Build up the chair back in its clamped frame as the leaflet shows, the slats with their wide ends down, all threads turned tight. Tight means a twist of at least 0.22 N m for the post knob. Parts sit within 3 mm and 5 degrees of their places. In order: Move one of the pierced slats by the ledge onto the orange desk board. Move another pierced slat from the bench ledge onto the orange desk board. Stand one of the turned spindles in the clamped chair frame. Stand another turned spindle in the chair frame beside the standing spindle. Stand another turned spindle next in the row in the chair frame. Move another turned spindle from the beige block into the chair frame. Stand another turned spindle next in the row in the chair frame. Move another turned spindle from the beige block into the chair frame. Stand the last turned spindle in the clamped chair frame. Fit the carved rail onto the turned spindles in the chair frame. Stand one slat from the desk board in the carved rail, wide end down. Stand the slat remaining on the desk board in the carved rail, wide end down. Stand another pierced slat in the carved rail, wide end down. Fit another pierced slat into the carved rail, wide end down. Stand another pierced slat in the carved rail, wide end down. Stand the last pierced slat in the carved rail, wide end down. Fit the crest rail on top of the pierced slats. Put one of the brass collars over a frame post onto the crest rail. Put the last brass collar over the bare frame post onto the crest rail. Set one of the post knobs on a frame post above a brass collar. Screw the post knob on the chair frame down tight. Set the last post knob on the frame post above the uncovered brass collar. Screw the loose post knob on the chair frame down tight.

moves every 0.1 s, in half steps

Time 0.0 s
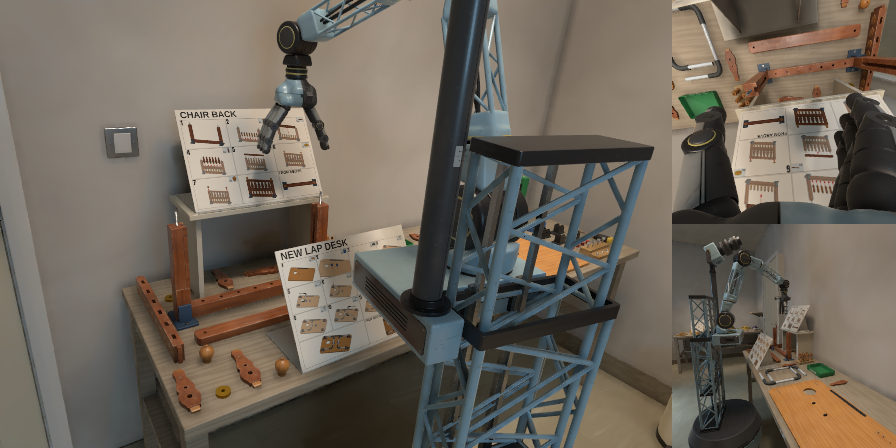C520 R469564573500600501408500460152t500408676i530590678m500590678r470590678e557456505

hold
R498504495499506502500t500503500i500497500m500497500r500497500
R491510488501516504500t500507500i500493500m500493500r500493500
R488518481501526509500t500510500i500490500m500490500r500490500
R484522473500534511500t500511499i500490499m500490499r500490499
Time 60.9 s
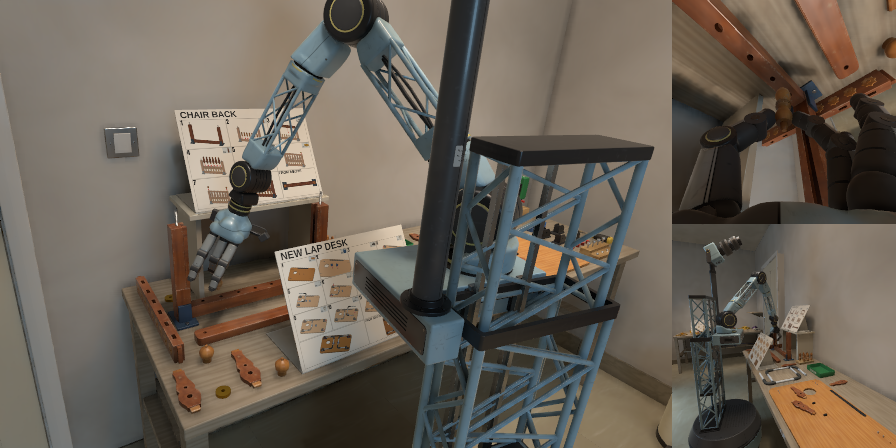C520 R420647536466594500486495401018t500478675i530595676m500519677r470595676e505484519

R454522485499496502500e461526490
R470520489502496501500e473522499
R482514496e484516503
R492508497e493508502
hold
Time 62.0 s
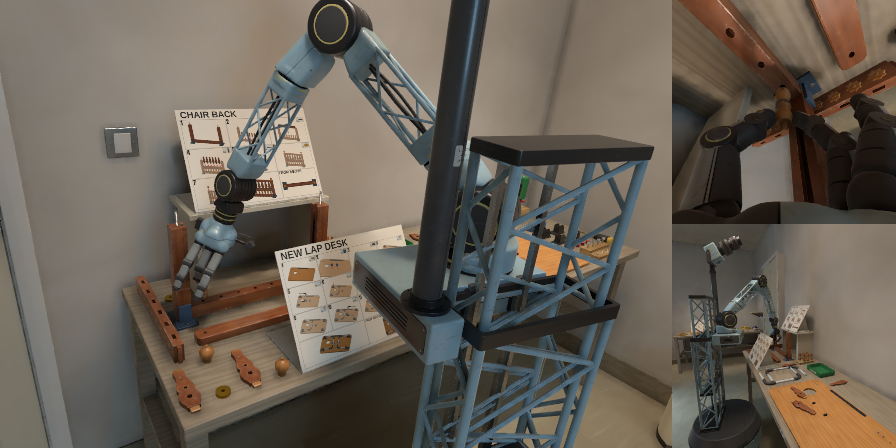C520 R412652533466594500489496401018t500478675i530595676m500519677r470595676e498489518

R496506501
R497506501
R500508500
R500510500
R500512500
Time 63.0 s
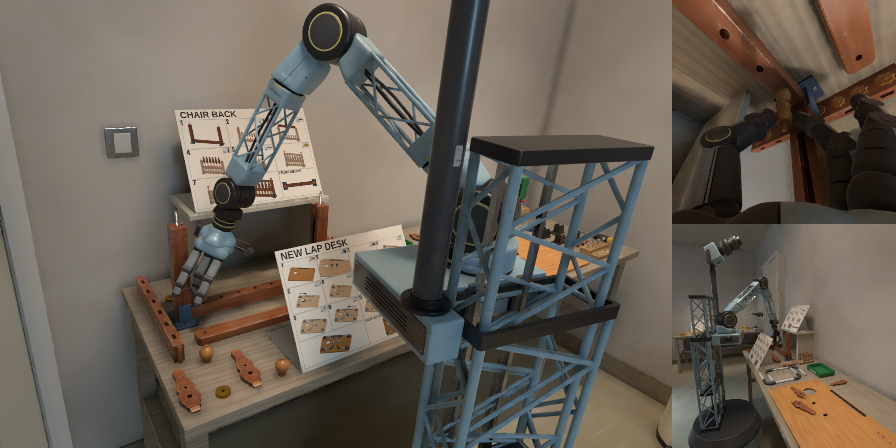C520 R411657533466594500489496401018t500478675i530595676m500519677r470595676e496493520

R500500500
hold
R500500500
hold
hold
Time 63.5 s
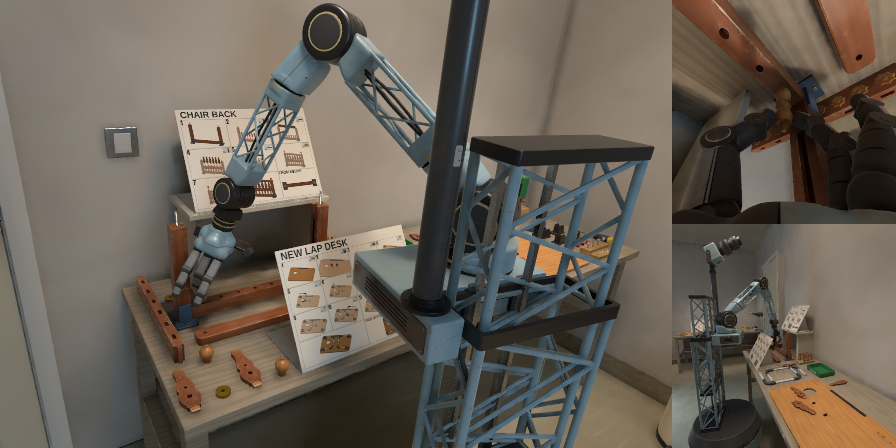C520 R411657533466594500489496401018t500478675i530595676m500519677r470595676e496493520

hold
Rt500509497m500486495
Rt500504499m500494498
Rt500499500m500500501
Rm500501500
Rt500499500
R500498500t500499500m500501499
R501480498t500498500m500502500
R504458499498500499500t500493500i500507497m500506500r500507497
R516442502492500499500i500518490m500507500r500518490
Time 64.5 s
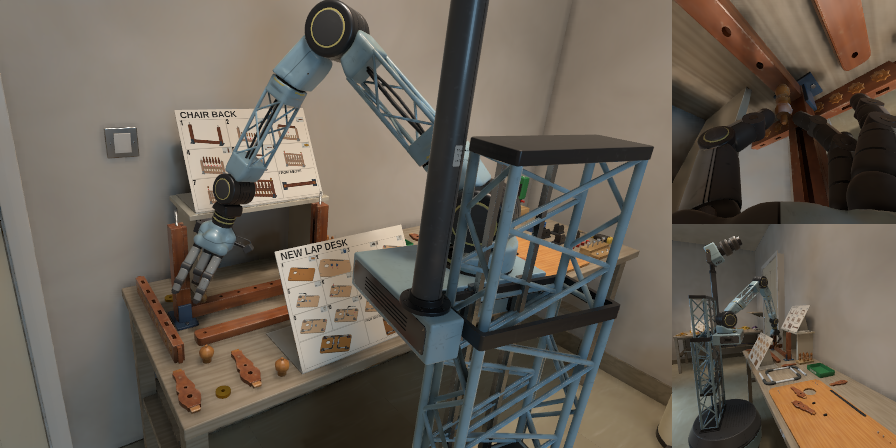C520 R411652533466594500489495401026t500474676i530596676m500523678r470596676e498490519

R531440503484500496500i500520489r500520489
R547436506479502494500i500518488m500503500r500518488e567464533
R560432505473502492500i500514490r500514490e575464534
R576434502476500491500i500509492r500509492
R586440504483498494500i500506495r500506495
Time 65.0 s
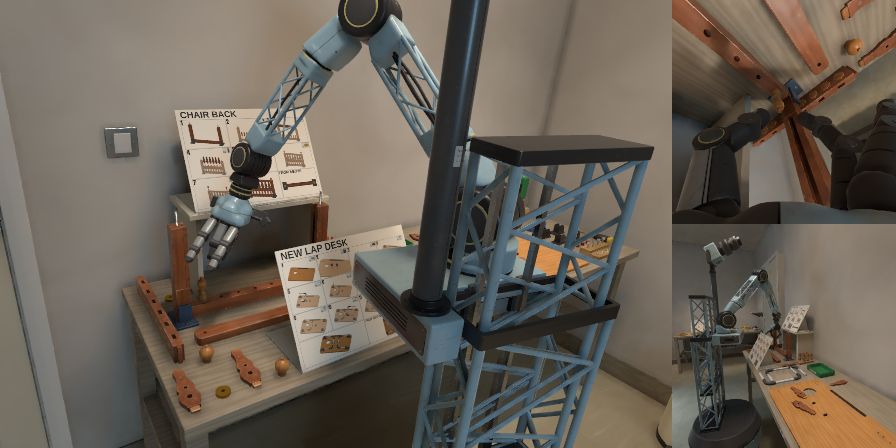C520 R425635534471594483486478403036t500469676i530621660m500529678r470621660e517480526

R592444499491498497500i500503497r500503497
R596448499
R598454500503498499500i500501499r500501499
R601458498506498500500
R600462500508498501500e575450446
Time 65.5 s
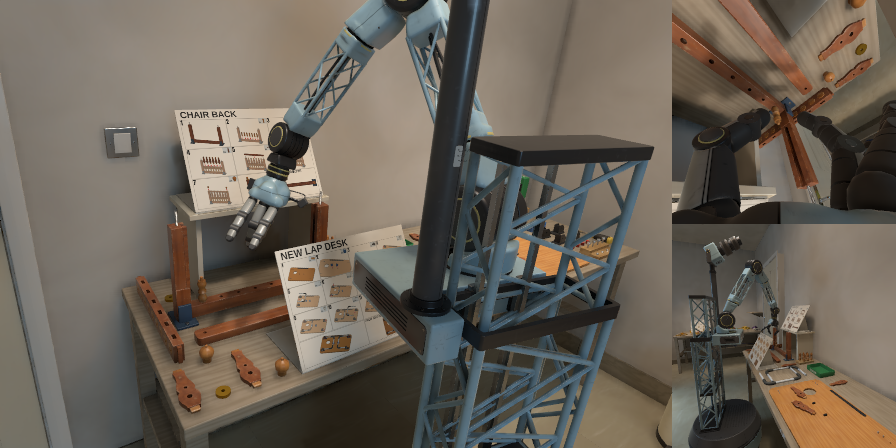C520 R451622533471594482488477403036t500469676i530624657m500529678r470624657e540466520

R602466507510498502500
R599472519509498499500
R598476534509500499500
R591484548506500500500
R584490561506498500500
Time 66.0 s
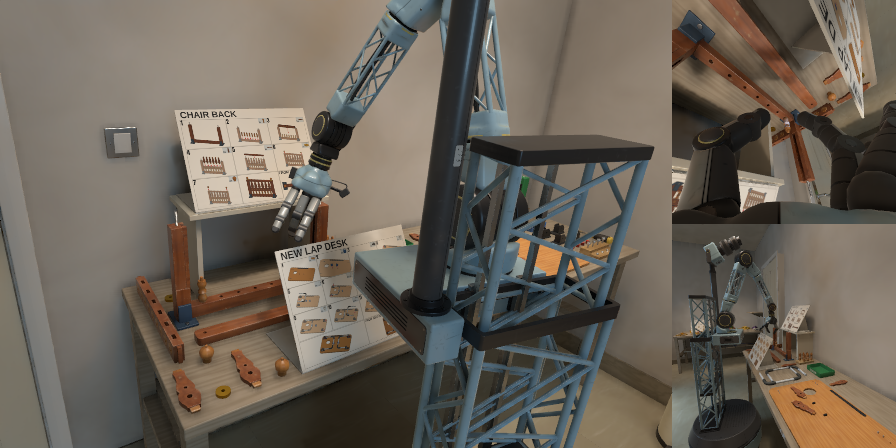C520 R477614540470595489489485402036t500469676i530625657m500529678r470624657e558457508

R578498573
R571504581503500497500
R560508586
R554512590503502499500
R551514593e507516545
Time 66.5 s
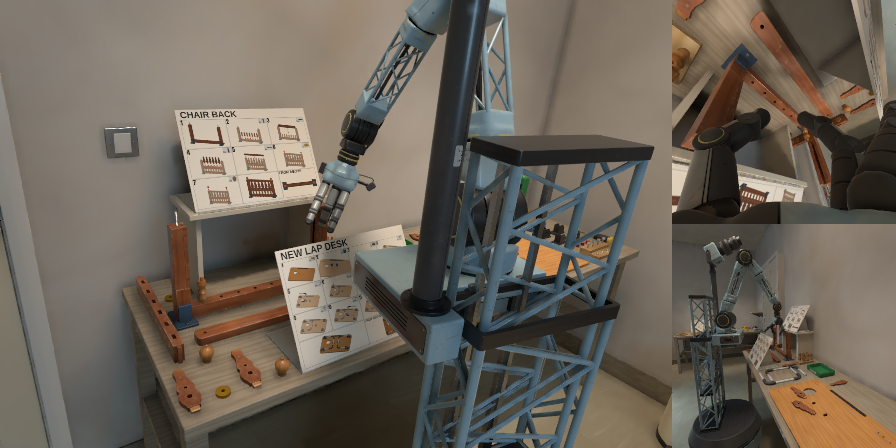C520 R496615562470595492489488401036t500469676i530625657m500529678r470624657e565458514

R549514592503500499500
R545514593
R546516596
R544522597501502498500
R537526597503502497500e529534572
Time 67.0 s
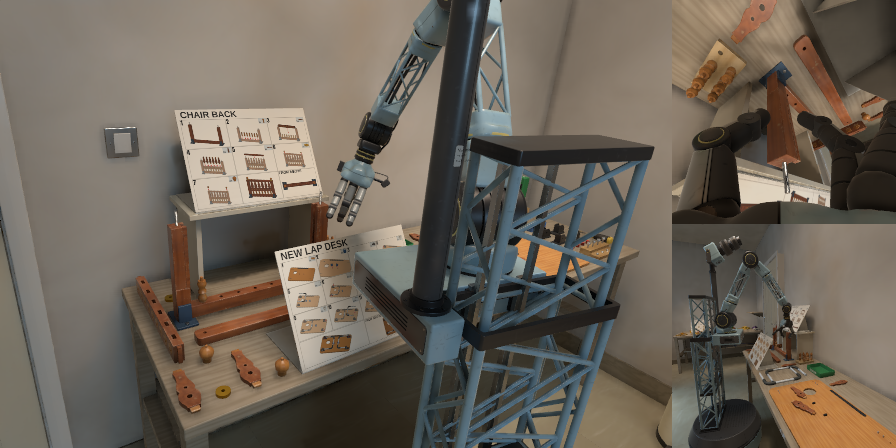C520 R509620588471595492489488401036t500469676i530625657m500529678r470624657e568464530

R527532595e546544583
R523538596e550552586
R511546593503500499500e542560588
R497552590504500499500e521562582
R486558584504502499500e497562573
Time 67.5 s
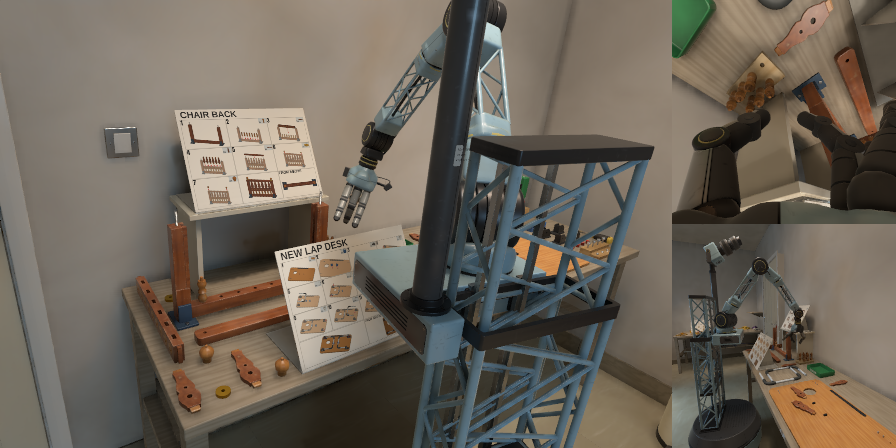C520 R513631614472596494489490401036t500469676i530625657m500529678r470624657e578479553

R478562577504502499500e478562566
R472560566506500500500e471558557
R469556555e470552549
R469548544504502499500e470546540
R470542536505502498500e471540532
